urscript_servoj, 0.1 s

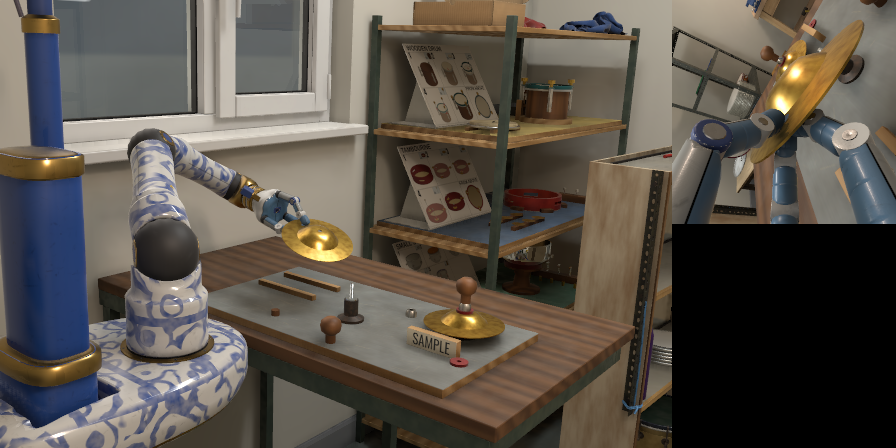R joints -62 64 -48 72 -26 96 -63, 513 100 1040, -4 -98 -20, -1 20 -98, 0, tips 0 -8 146, 4 5 145, -5 4 145. Torso joints 524. Base. Camera -712 -1019 1433, 75 62 -23, 65 -76 3
servoj([-1.0863, 1.1188, -0.8445, 1.2526, -0.4482, 1.6762, -1.1051])
rq_move(255)
set_thumb([0.000, -0.008, 0.146])
set_index([0.004, 0.005, 0.145])
set_middle([-0.005, 0.004, 0.145])
set_torso([0.524])
set_base([0.000, 0.000, 0.0000])

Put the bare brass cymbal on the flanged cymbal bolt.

servoj([-1.0535, 1.1168, -0.8617, 1.3224, -0.4567, 1.6639, -1.0760])
rq_move(182)
set_thumb([0.000, 0.022, 0.125])
set_index([-0.027, -0.016, 0.112])
set_middle([0.028, -0.016, 0.112])
